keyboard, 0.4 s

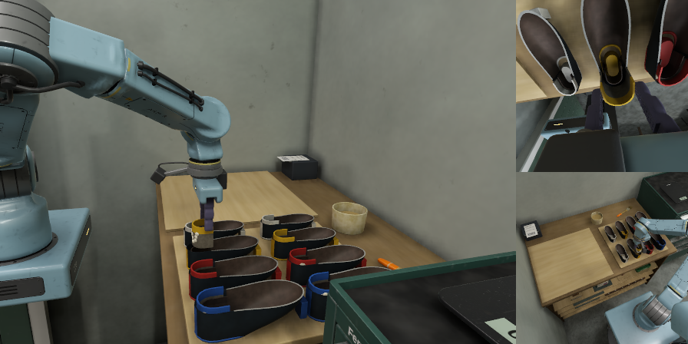R -102 294 680, -1 100 0, 30 0 -95, 43. Camera 416, 1 28 96, 100 -3 0

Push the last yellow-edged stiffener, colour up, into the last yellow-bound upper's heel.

> a4 f2 x6
